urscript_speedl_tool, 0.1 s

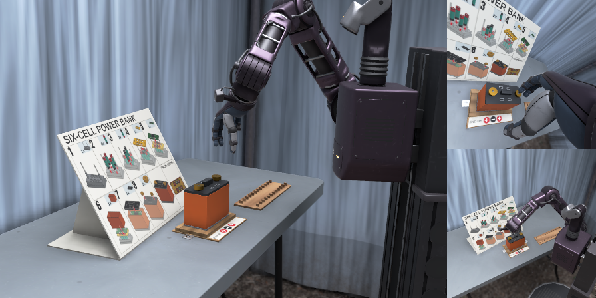R 13 273 1180, 0 100 0, -45 1 90, 60, tips 12 3 104, 20 75 105, 6 75 105, -9 34 56, -18 33 50. Base. Camera 505, 1 23 97, 100 -3 0

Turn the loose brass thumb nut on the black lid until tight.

halt
